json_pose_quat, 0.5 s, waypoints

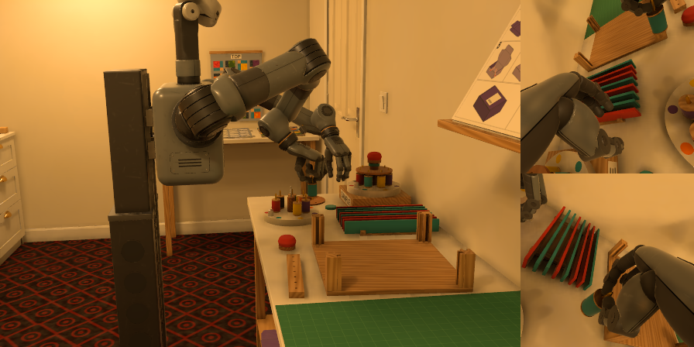R 413 130 163, 9 -4 -99, 93 -35 10, 0, tips 16 35 107, 24 51 109, 6 44 64, -13 42 57. L 530 312 140, 0 0 -100, -34 94 0, 43, tips 17 -17 123, 26 -77 124, 6 -77 124, -13 -40 66. Base. Camera 72 -1464 560, 11 97 -22, 99 -12 -2
{"right": {"position": [0.413, 0.130, 0.163], "rotation": [0.044, 0.820, 0.570, 0.026], "gripper": 0.000, "thumb": [0.016, 0.035, 0.107], "index": [0.024, 0.051, 0.109], "middle": [0.006, 0.044, 0.064], "ring": [-0.013, 0.042, 0.057]}, "left": {"position": [0.530, 0.312, 0.140], "rotation": [0.000, 0.174, -0.985, 0.000], "gripper": 0.043, "thumb": [0.017, -0.017, 0.123], "index": [0.026, -0.077, 0.124], "middle": [0.006, -0.077, 0.124], "ring": [-0.013, -0.040, 0.066]}, "base": [0.000, 0.000, 0.000]}

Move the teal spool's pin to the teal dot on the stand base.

{"right": {"position": [0.412, 0.130, 0.164], "thumb": [0.019, 0.041, 0.105], "index": [0.023, 0.045, 0.106], "middle": [0.006, 0.045, 0.063], "ring": [-0.013, 0.043, 0.056]}, "left": {"gripper": 0.044, "ring": [-0.013, -0.041, 0.066]}, "base": [0.000, 0.000, 0.087]}
